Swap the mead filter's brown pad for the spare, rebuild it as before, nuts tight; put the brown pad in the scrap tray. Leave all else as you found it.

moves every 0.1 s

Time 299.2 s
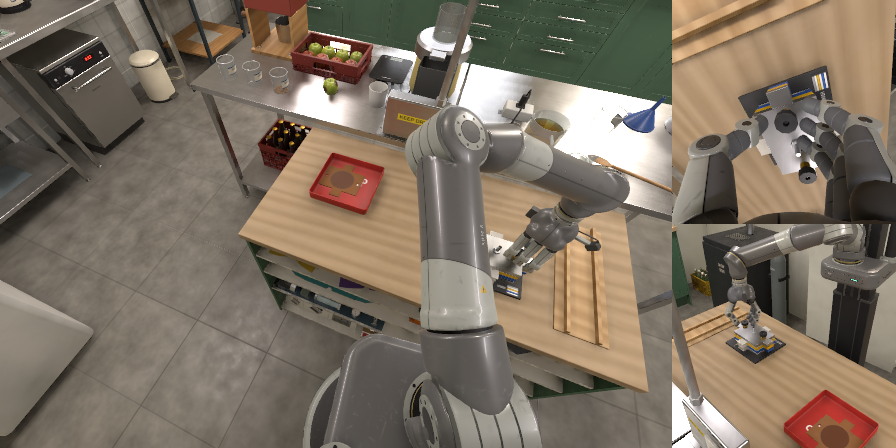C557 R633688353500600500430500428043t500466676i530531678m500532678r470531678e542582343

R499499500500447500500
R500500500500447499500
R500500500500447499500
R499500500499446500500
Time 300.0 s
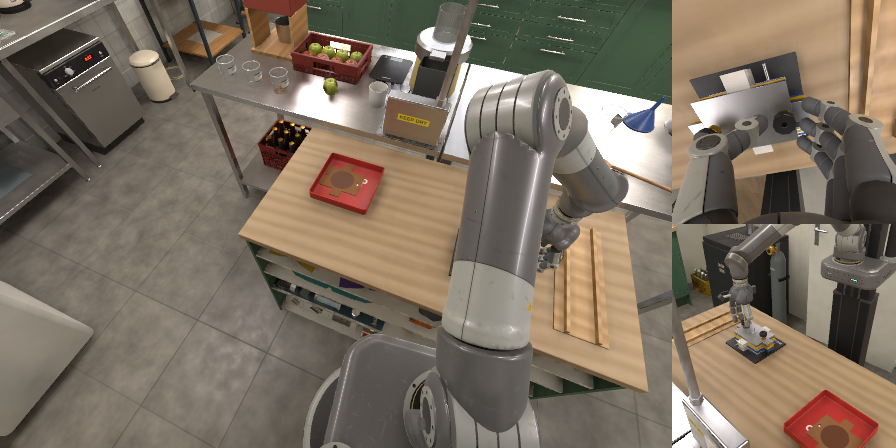C557 R632688353501600500585499447043t500466676i530531678m500532678r470531678e555560331

R500500500500447501500
R500500500500447501500e518486486
R500499499500446500500
R500500499500447500500
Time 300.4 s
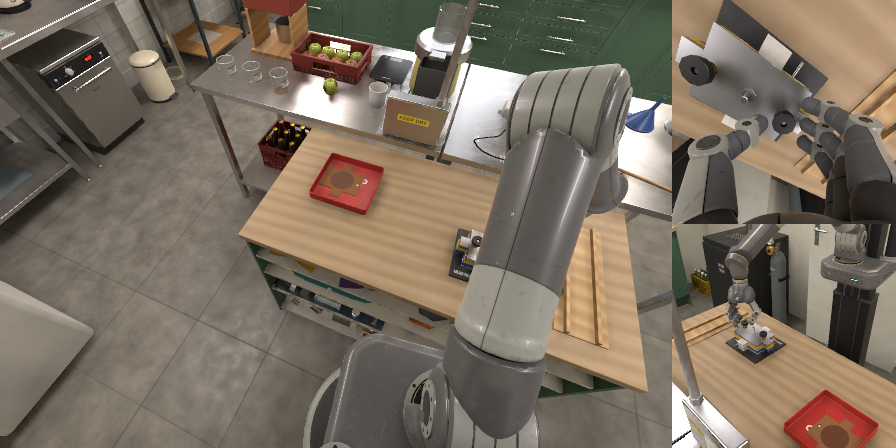C557 R632688353500600500596500527043t500466676i530531678m500532678r470531678e564554324

R500500499500447500500
R501500500500447500500
R500500500500446500500
R500499500500446500500
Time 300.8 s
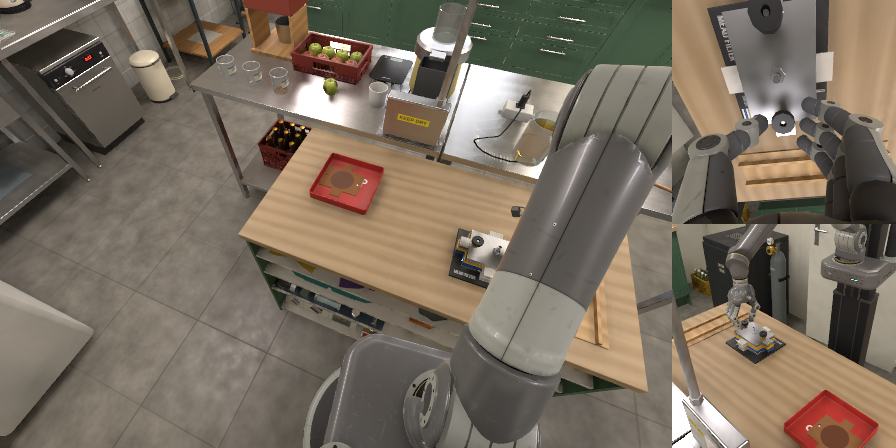C557 R632688353500600500544500590043t500466676i530531678m500532678r470531678e572549317

R501500499500447500500e515495486
R501500499500447500500
R500500500499446500500
R501499500500446500500
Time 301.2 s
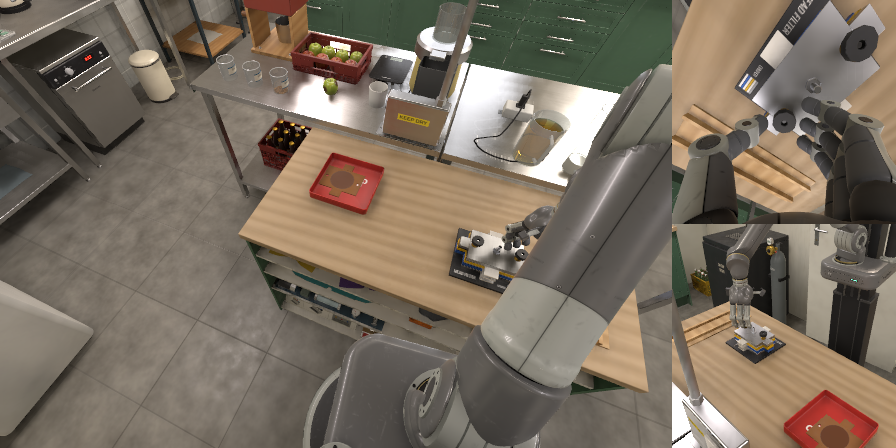C557 R633688352500600500463500593043t500466676i530531678m500532678r470531678e580547310

R500500500500447501500
R500500500500447501500
R500500501500447500500
R500500500500447500500e513500490
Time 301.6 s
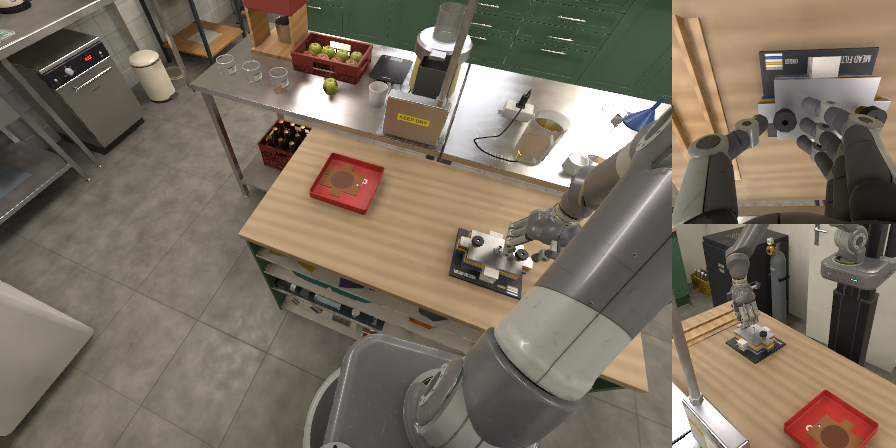C557 R633688353500600500406500535043t500466676i530531678m500532678r470531678e587546304

R500500500500447500500
R500501501500446500500
R500503500500446500500
R500503500500455500500
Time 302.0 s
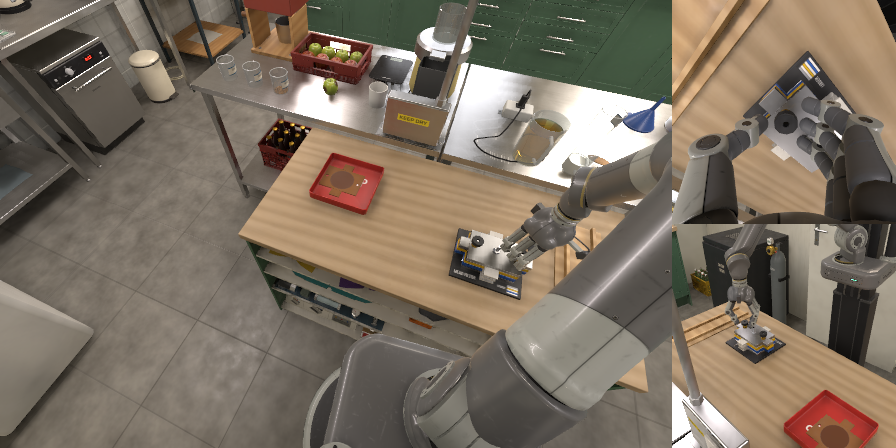C557 R633688353500600500407500463043t500466676i530531678m500532678r470531678e594547299

R499503500500467500500e518505486
R499502500500480500500
hold
hold
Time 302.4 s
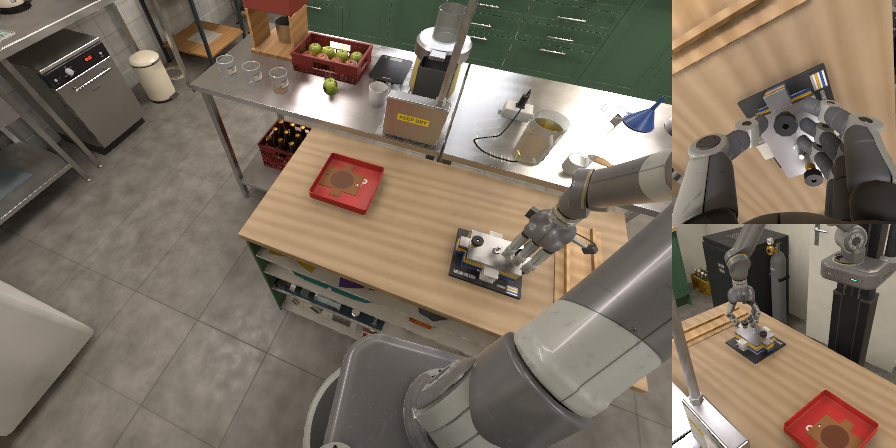C557 R633689353500600500425500434043t500466676i530531678m500532678r470531678e598548295

hold
hold
Rt500506500i500495500m500494500r500494500e504501497
Rt500510500
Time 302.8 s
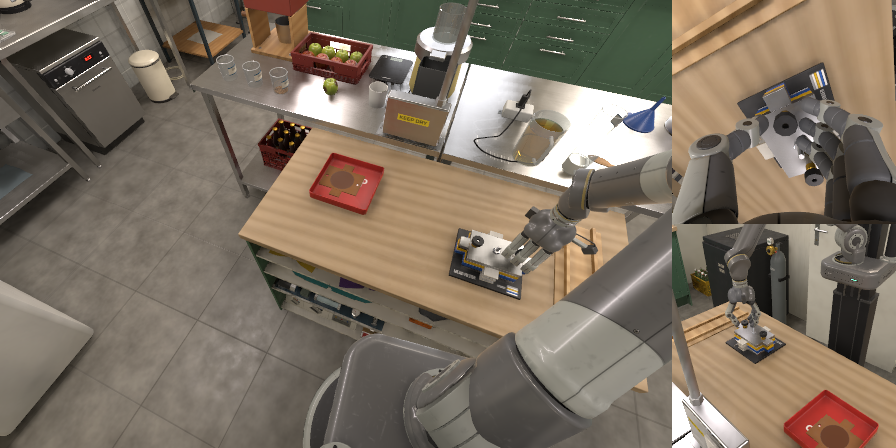C557 R633689353500600500424500435038t500468676i530529678m500530678r470529678e599548294

R500500500500502500500t500505500m500494500r500494500
R500500500500504500500t500505500i500495500m500494500r500494500e504501496
R500499501500508500500t500504500i500495500m500499499
R501500500500513500500t500501500i500499500m500498499r500499500
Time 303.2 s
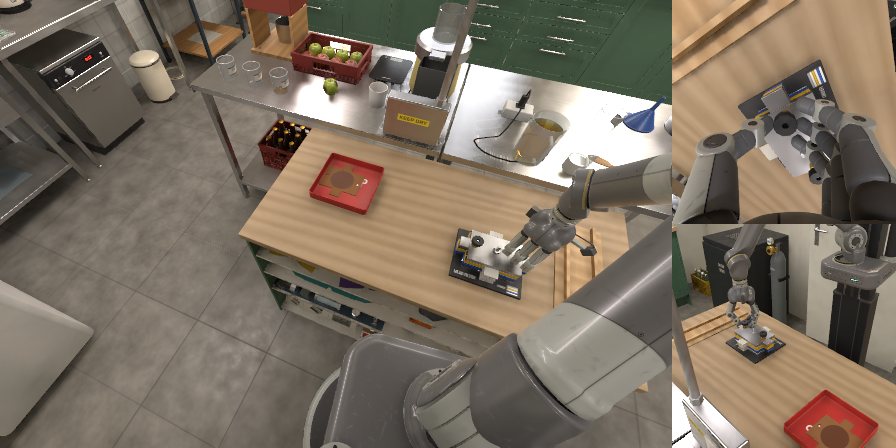C557 R633689353500600500420500440030t500474676i530524678m500527679r470523678e600548293

R500500501500522500500t500506498i500499499m500495498r500497499
R500500501500531500500t500513495i500495498m500490497r500494497
R500500500500542500500t500519492i500492497m500487496r500491496
R500499499500551500500t500517493
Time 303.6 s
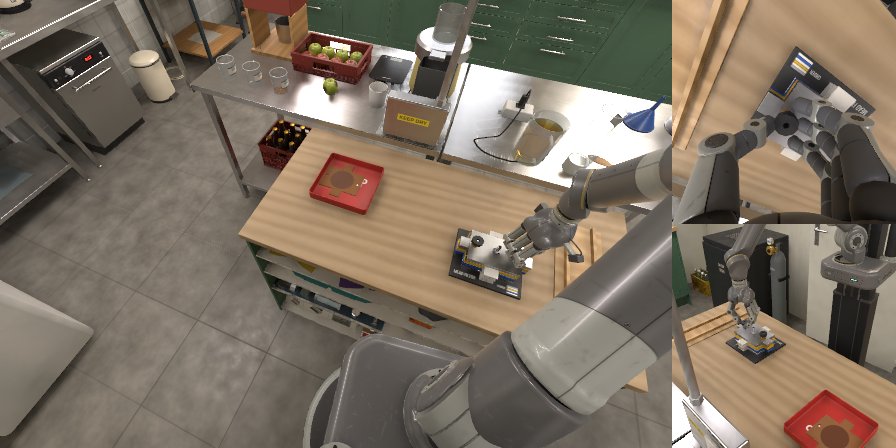C557 R633689353500600500400500494026t500478675i530518676m500527678r470516675e597548296

R499499499500554500500t500517494i500495499m500485496r500495499
R498499500500554500500t500515494
R498499501500554500500t500514495
R498499501500555499500t500512496i500501501m500486497r500501501
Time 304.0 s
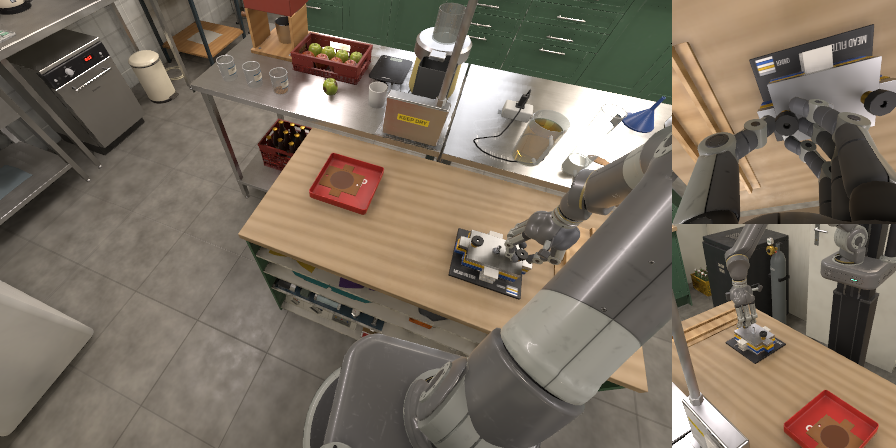C557 R633689352499600500429499571026t500478675i530515675m500527678r470512675e591547302

R498499502500555499500t500510496i500502501m500488497r500502501e479499517
R498499502500554500500t500509497i500503501m500489498r500503501
R499499502500554500500t500507498i500504501m500491498r500504501
R499500502500555500500t500506498m500492498
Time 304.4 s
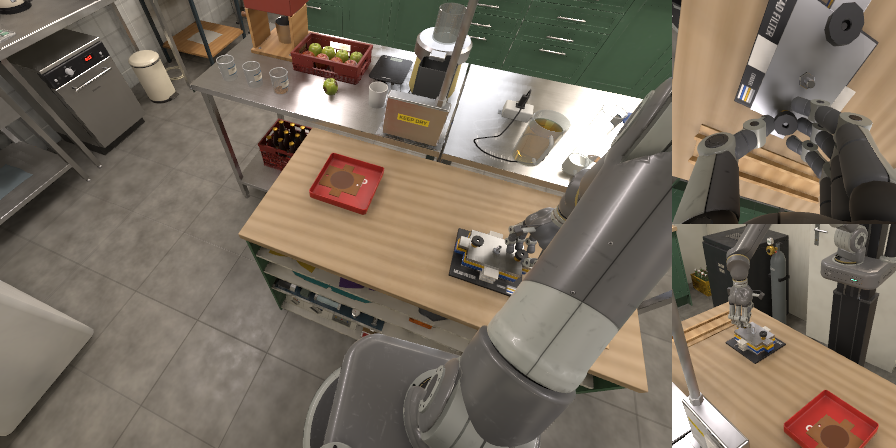C557 R632689352500600500506500600027t500476676i530518676m500526679r470516676e584547308

R499500502500555499500i500503501r500503501
R500500503500555500500
R500500503500554500500t500508497
R500500502500554500500t500510497i500499500m500492498r500499500
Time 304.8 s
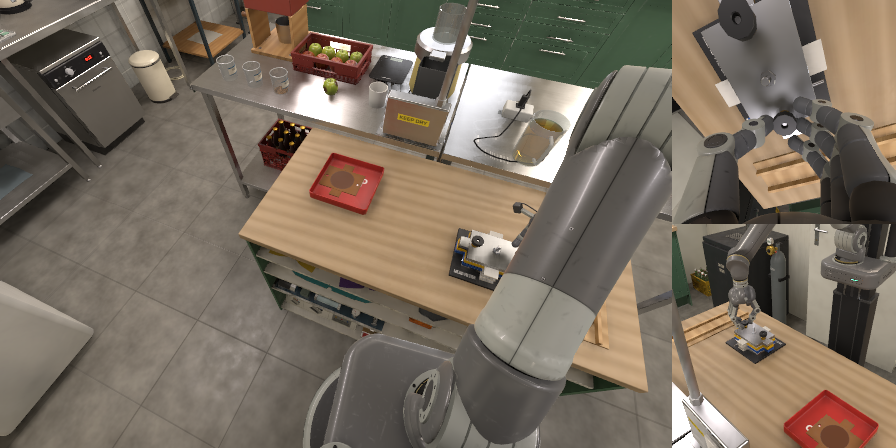C557 R632689352500600500579500562027t500475676i530520677m500525678r470518677e576548314

R500500502500555500500t500511497
R501500502500555500500t500512496i500498499
R501500502500554499500t500511497e478511519
R502499502500554499500t500509497i500500499
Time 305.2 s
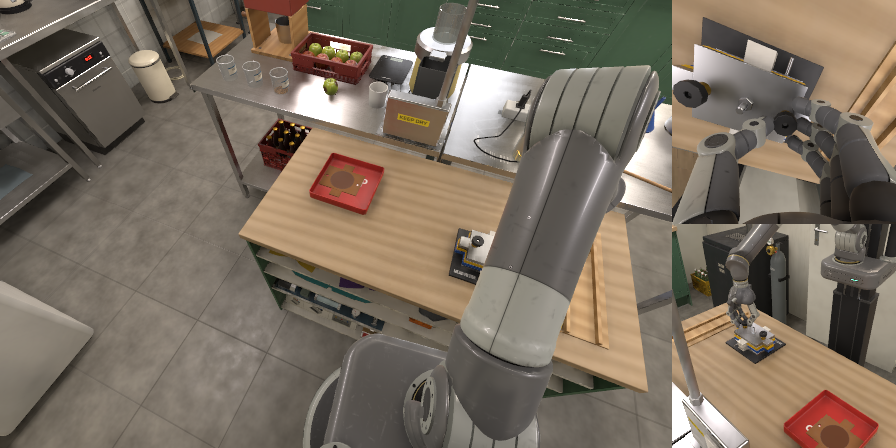C557 R632689352500600500598500482027t500476676i530518676m500526679r470516677e568552322

R502500502500554500500i500501500
R502500502500555500500t500507498i500502501m500492498r500501500
R502499502500555500500
R502500501500554500500
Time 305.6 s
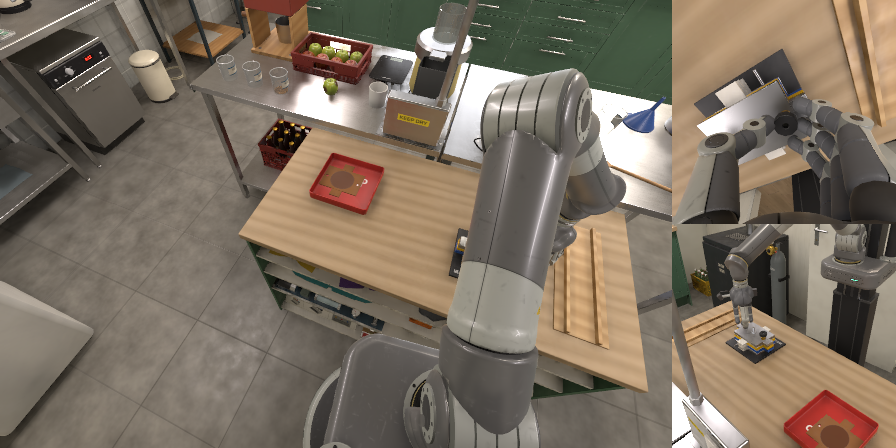C557 R632689353500600500560500420027t500476676i530520677m500527679r470517677e559558329

R502500500500552500500t500506498e478523519
R502500500500550499500t500505498i500501500r500501500
R502500500500551499500m500492497
R502500500500554500500
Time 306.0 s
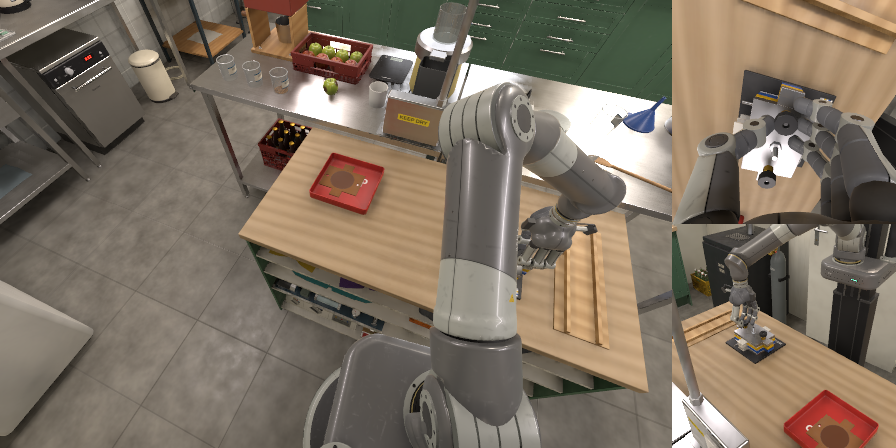C557 R633689353500600500474500403027t500476676i530521677m500527679r470518677e550568336

R502500500500555500500
R501500500500555500500t500507498i500499500m500490498r500499500
R500500499500555500500t500509497i500497500m500488497r500498500
R500500500500554500500t500510496i500497499r500497499e486528511
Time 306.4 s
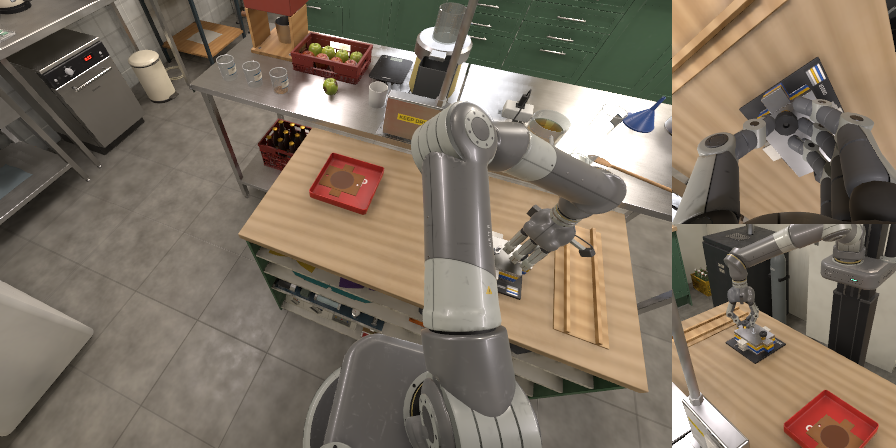C557 R633689353500600500416500446028t500477675i530520677m500528679r470517677e544579342

R500500500500555500500t500509497r500498500
R500500500501554500500t500508498i500500499m500489497r500499500
R500500496500546500500i500501500r500501500e491526507
R499500495500534500500t500506498i500502501m500491498e490535508
